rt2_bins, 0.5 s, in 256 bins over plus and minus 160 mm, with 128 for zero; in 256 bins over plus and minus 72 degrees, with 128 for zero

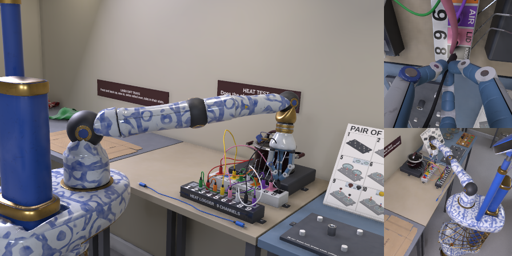R 476 -477 100, -17 -2 -98, 77 -63 -12, 1, tips 0 -9 147, 6 5 146, -8 5 147. Base. Camera -832 -868 590, 84 48 -24, 50 -87 4

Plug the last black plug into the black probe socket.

0 128 127 123 128 128 128 255 128 128 128 128 128 128 128 128 128 128 128 128
